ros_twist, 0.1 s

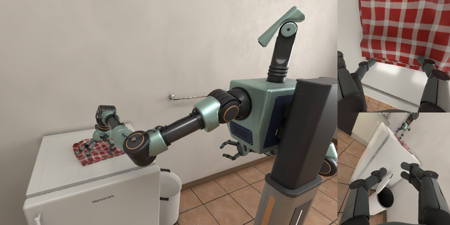R 277 -32 845, 32 94 -12, 70 -15 70, 30, tips 0 -24 145, 12 23 147, -12 23 146. L 470 635 881, 13 22 -97, 22 -96 -18, 122, tips 0 63 146, 12 -103 128, -12 -49 147. Camera -395 687 1419, 83 -43 -35, -44 -90 4

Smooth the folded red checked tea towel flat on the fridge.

right_twist: {linear: {x: 0.000, y: 0.000, z: 0.000}, angular: {x: 0.00, y: 0.00, z: 0.00}}
right_gripper: {position: 0.030}
right_thumb: {thumb_x: 0.000, thumb_y: 0.000, thumb_z: 0.000}
right_index: {index_x: 0.000, index_y: 0.000, index_z: 0.000}
right_middle: {middle_x: 0.000, middle_y: 0.000, middle_z: 0.000}
left_twist: {linear: {x: 0.000, y: 0.001, z: 0.029}, angular: {x: 0.00, y: 0.00, z: 0.00}}
left_gripper: {position: 0.121}
left_thumb: {thumb_x: 0.000, thumb_y: 0.000, thumb_z: 0.000}
left_index: {index_x: 0.000, index_y: 0.000, index_z: 0.000}
left_middle: {middle_x: 0.000, middle_y: 0.000, middle_z: 0.000}
